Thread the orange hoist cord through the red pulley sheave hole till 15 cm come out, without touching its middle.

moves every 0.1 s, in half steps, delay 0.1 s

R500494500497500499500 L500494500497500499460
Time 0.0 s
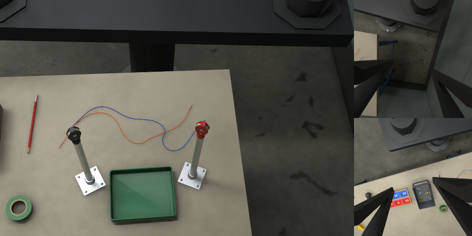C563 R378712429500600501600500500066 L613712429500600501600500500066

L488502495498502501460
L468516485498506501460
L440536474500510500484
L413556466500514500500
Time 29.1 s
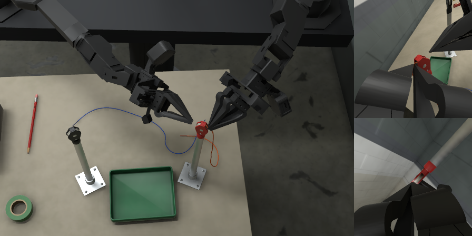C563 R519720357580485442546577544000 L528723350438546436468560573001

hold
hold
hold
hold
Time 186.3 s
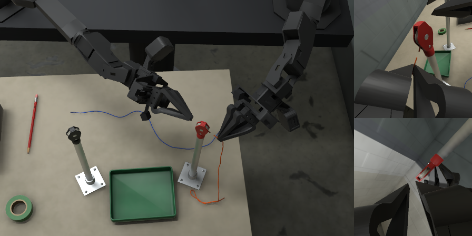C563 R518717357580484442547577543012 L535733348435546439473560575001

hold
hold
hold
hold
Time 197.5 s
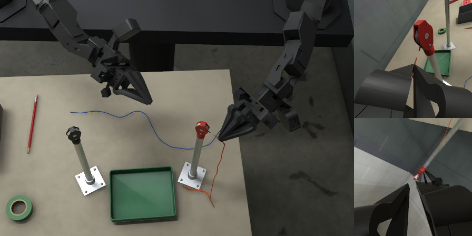C563 R498722368578504437538576553012 L535733348435546440473560575001

hold
hold
hold
hold
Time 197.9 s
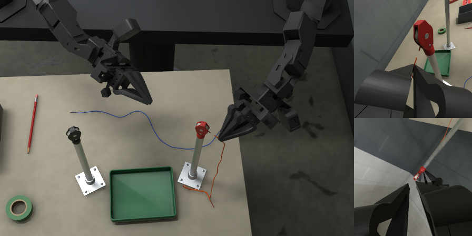C563 R498722368578504437538576553012 L535733348435546440473560575001

hold
hold
hold
hold
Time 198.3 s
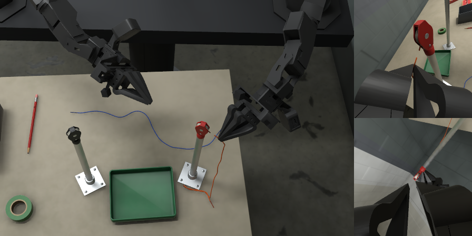C563 R498722368578504437538576553012 L535733348435546440473560575001

hold
hold
hold
hold
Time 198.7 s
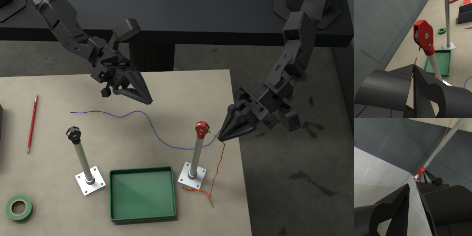C563 R498722368578504437538576553012 L535733348435546440473560575001

hold
hold
hold
hold
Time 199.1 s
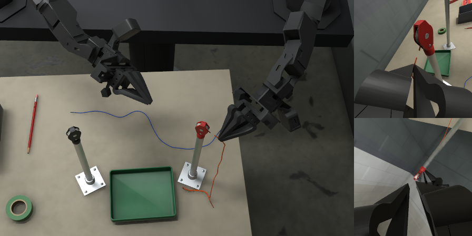C563 R498722368578504437538576553012 L535733348435546440473560575001

hold
hold
hold
hold
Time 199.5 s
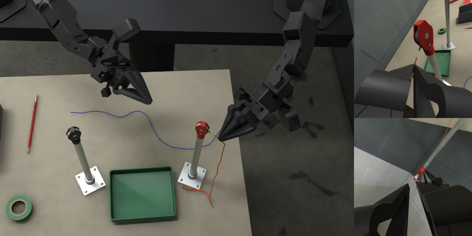C563 R498721368578504437538576553012 L535733348435546440473560575001

hold
hold
hold
hold
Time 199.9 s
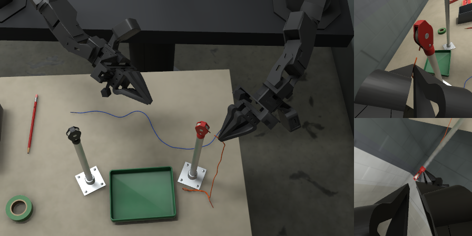C563 R498721368578504437538576553012 L535733348435546440473560575001

hold
hold
hold
hold
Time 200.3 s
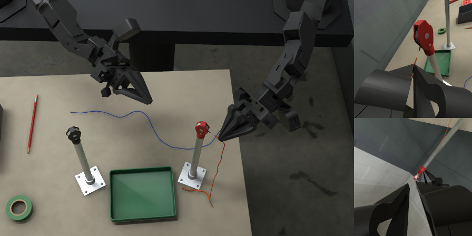C563 R498721368578504437538576553012 L535733348435546440473560575001

hold
hold
hold
hold
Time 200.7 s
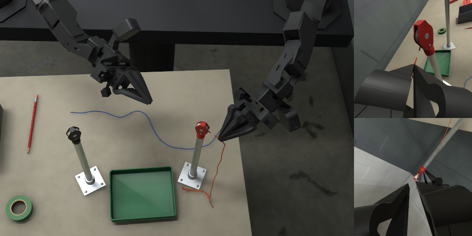C563 R498721368578504437538576553012 L535733348435546440473560575001

hold
hold
hold
hold
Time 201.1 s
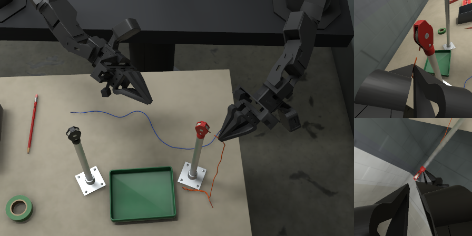C563 R498721368578504437538576553012 L535733348435546440473560575001

hold
hold
hold
hold
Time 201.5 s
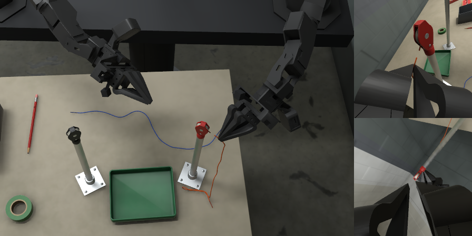C563 R498721368578504437538576553012 L535733348435546440473560575001

hold
hold
hold
hold
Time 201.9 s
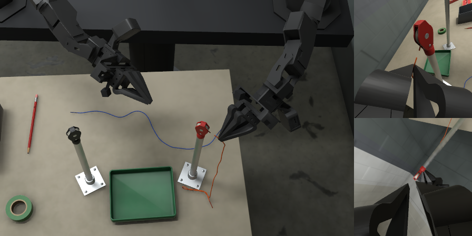C563 R498721368578504437538576553012 L535733348435546440473560575001

hold
hold
hold
hold
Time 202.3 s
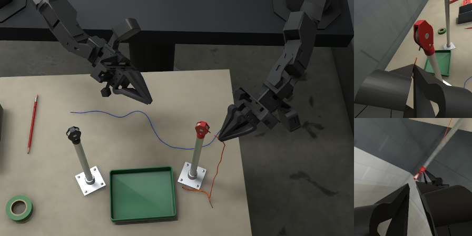C563 R498721368578504437538576553012 L535733348435546440473560575001

hold
hold
hold
hold
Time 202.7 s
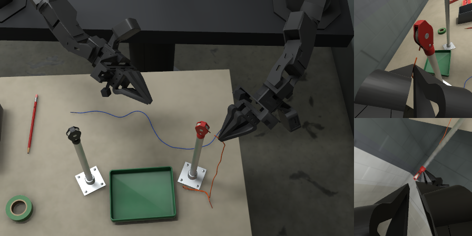C563 R498721368578504437538576553012 L535733348435546440473560575001

hold
hold
hold
hold
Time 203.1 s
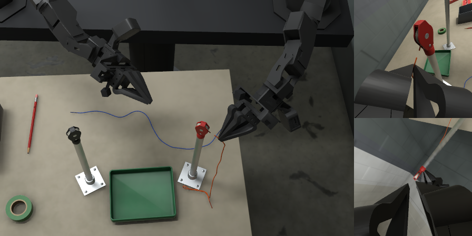C563 R498721368578504437538576553012 L535733348435546440473560575001

hold
hold
hold
hold
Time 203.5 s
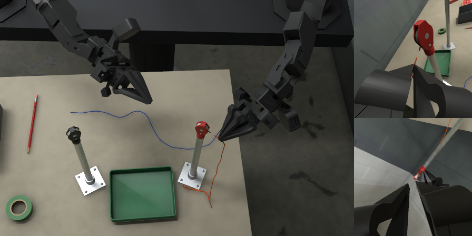C563 R498721368578504437538576553012 L535733348435546440473560575001

hold
hold
hold
hold
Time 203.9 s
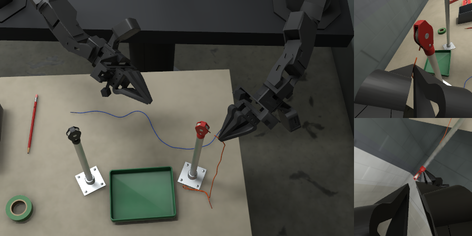C563 R498721368578504437538576553012 L535733348435546440473560575001

hold
hold
hold
hold
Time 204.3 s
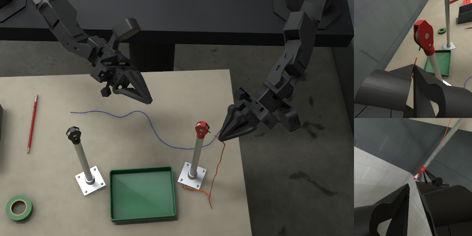C563 R498721368578504437538576553012 L535733348435546440473560575001

hold
hold
hold
hold
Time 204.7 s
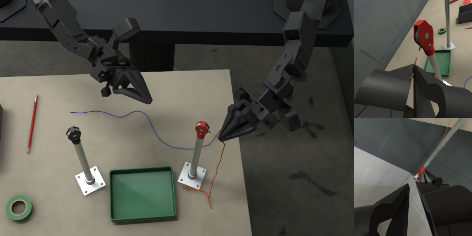C563 R498721368578504437538576553012 L535733348435546440473560575001

hold
hold
hold
hold
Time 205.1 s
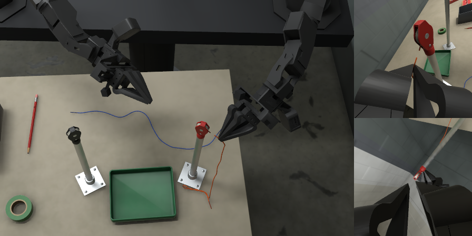C563 R498721368578504437538576553012 L535733348435546440473560575001

hold
hold
hold
hold
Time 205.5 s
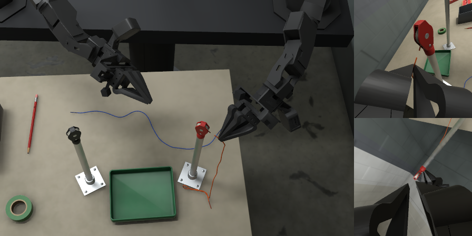C563 R498721368578504437538576553012 L535733348435546440473560575001

hold
hold
hold
hold
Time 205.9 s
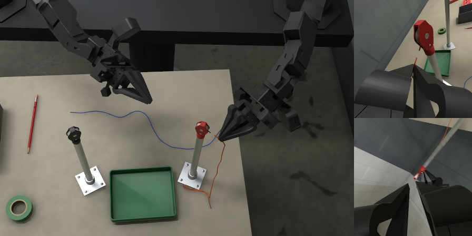C563 R498721368578504437538576553012 L535733348435546440473560575001

hold
hold
hold
hold
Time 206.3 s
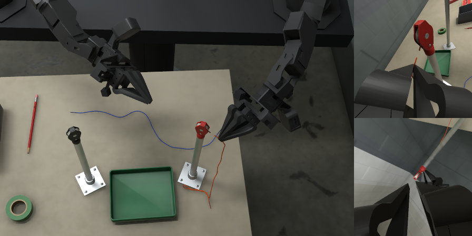C563 R498721368578504437538576553012 L535733348435546440473560575001

hold
hold
hold
hold
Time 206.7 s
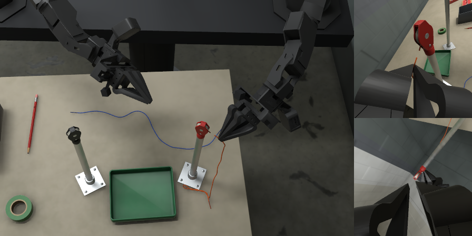C563 R498721368578504437538576553012 L535733348435546440473560575001

hold
hold
hold
hold
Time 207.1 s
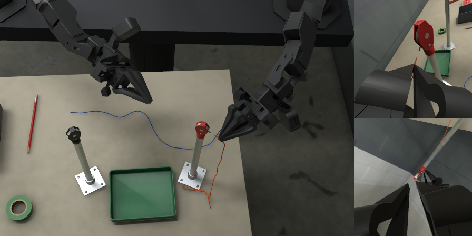C563 R498721368578504437538576553012 L535733348435546440473560575001

hold
hold
hold
hold
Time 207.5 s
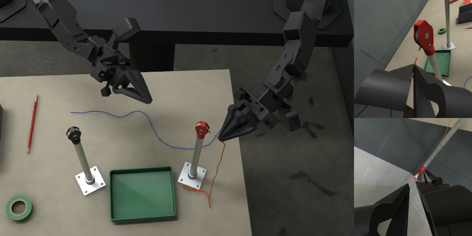C563 R498721368578504437538576553012 L535733348435546440473560575001

hold
hold
hold
hold
